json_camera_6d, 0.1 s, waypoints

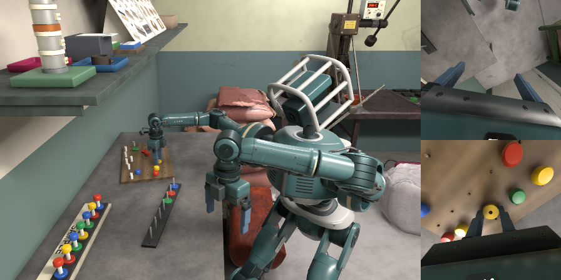R -260 98 1600, 1 91 41, 28 -39 87, 34. L 42 203 841, 0 92 40, 70 28 -66, 110. Base. Camera 752, 0 -92 -40
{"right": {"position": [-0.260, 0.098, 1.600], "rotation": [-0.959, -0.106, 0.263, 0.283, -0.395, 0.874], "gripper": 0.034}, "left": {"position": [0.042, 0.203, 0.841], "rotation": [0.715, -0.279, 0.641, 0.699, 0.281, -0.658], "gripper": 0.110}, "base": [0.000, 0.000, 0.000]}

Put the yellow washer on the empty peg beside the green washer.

{"right": {"position": [-0.255, 0.083, 1.569], "rotation": [-0.959, -0.110, 0.260, 0.282, -0.392, 0.876], "gripper": 0.029}, "left": {"position": [0.042, 0.203, 0.841], "rotation": [0.715, -0.279, 0.641, 0.699, 0.281, -0.658], "gripper": 0.110}, "base": [0.001, 0.000, 0.000]}
